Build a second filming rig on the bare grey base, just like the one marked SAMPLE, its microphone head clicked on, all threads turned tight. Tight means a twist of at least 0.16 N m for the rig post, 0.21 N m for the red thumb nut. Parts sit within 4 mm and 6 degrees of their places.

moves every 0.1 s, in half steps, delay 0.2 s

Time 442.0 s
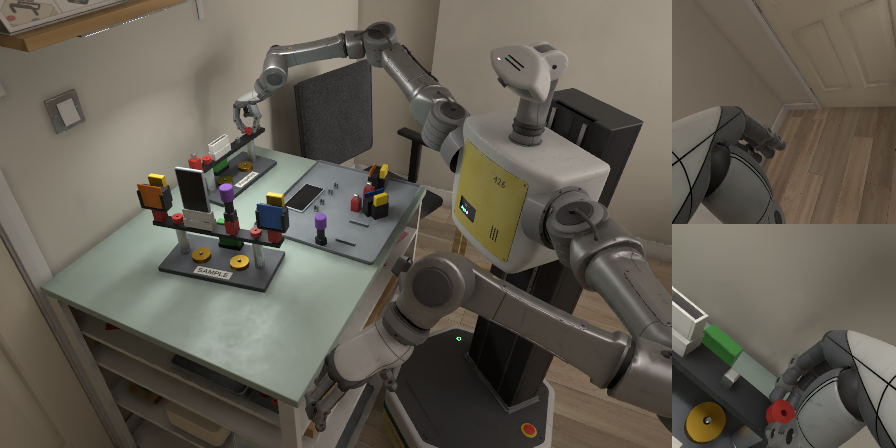C538 R426687620501600499413501549018t516534633i526567634m507570635r489543565e531617619 L507663355500600500593500538104t509510633i525388635m506387635r489387631e613631333

R502496501503614499500t500506498i500497499m501497499r500500501
R503496499501606498500t500501500i501499500m501500500r500499502
R504496497503566499500t500501500i501500500m500501500
R505496498503518499500t500501500i500501500
R506496501501458498500t500500499m499500500
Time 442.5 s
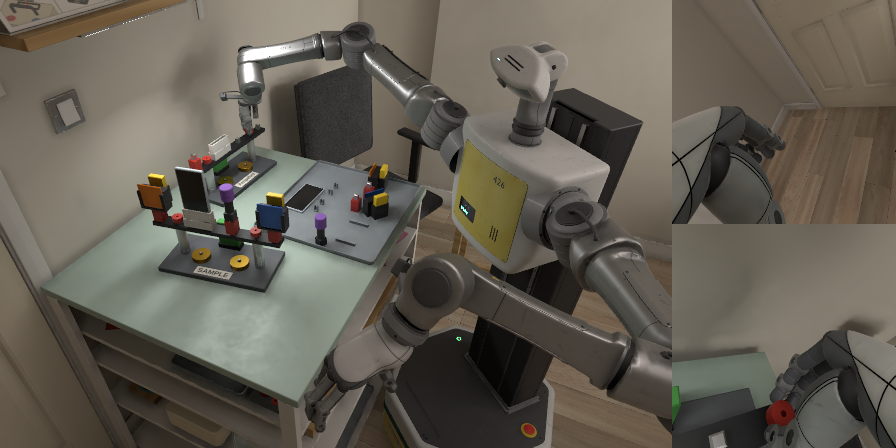C538 R426687621499600499489501599022t515531633i527568635m507571635r489543564e513615607 L507664355500600500593500538104t509510633i525388635m506387635r489387631e613631333

R504496500501412498500t500498500i500503500m500502500
R504496500500392500500t500497499i500503499m500504499
R503498499499388502500t499497501i499500501m500498500r500500507
R504498497499396502500i499498501
R504498497499404502500t499497501
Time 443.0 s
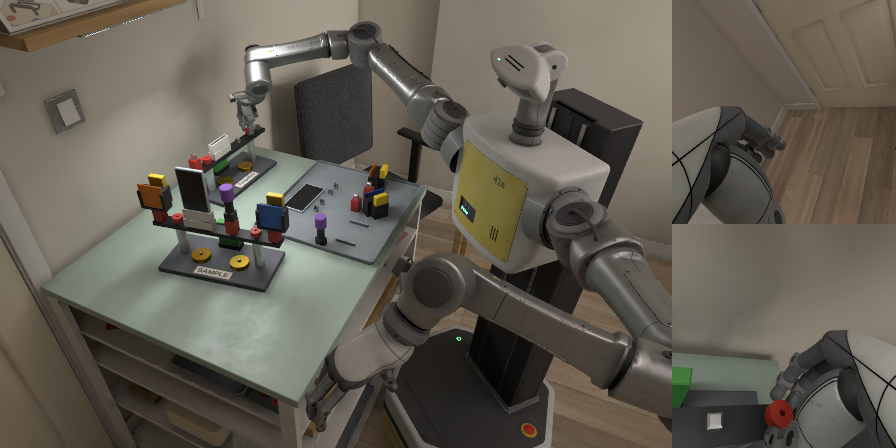C538 R426687621501600500429501570028t515528633i526572635m507574635r489543566e528616617 L507663355500600500593500538104t509510633i525388635m506387635r489387631e613631333

R501496498499428502500t500501500i499500500m501500500
R500494500498462504500t501518496i499492498m500492497r500500498
Rt504535488i498484494m499484493r500500497
Rt505543479i497478491m499479489r500500497
Rt505541480r500500497
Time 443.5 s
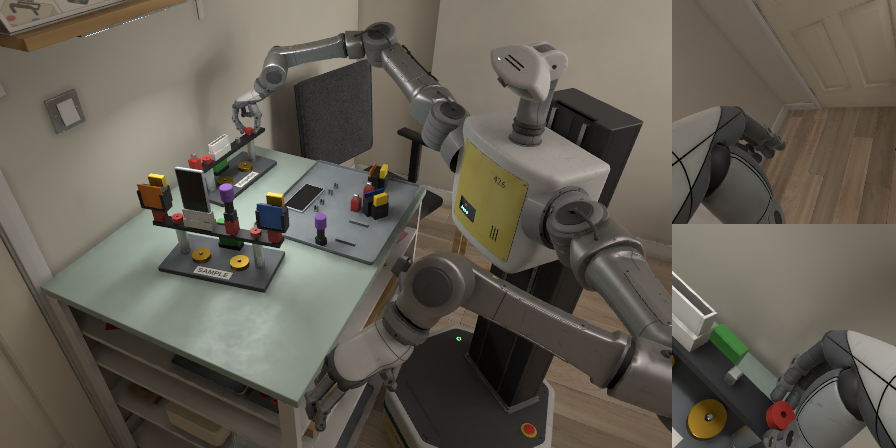C538 R426687620501600500403501526021t516532633i525568635m507570635r489543570e535617621 L507663355500600500593500538104t509510633i525388635m506387635r489387631e613631333

Rt505540481m499478490r500500497
R502496501500518500500t504538482i497482493m498479491r500500497
R503498499500554500500t503534485i497484495m498482493r500500497
R503496499500582500500t502529489i498487496m498485494r500501497
R502496501503600499500t502523492i498489497m498487495r500501497e440488465
